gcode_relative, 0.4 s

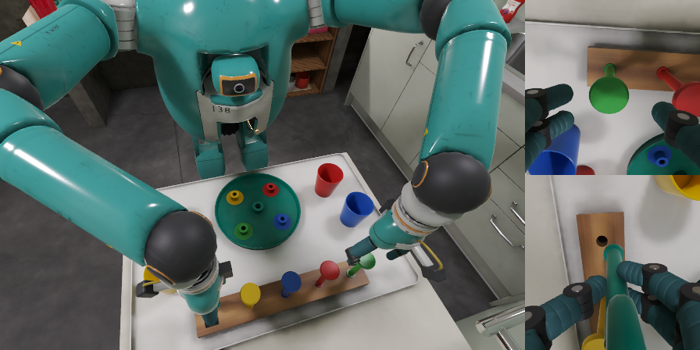R 566 -152 133, 0 0 -100, -100 1 0, 6, tips 0 -12 145, 12 11 146, -12 11 146. L 584 154 161, 0 0 -100, 0 -100 0, 60, tips 0 39 146, 12 -38 147, -12 -38 147. Base. Camera 683 -112 628, -57 20 -80, 28 96 4

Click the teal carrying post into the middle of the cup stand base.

T1 G91 G1 X-61.0 Y45.5 Z3.1 A0.0 B0.0 C0.0 S0.0
T2 G91 G1 X0.0 Y0.0 Z0.0 A0.0 B0.0 C0.0 S60.4
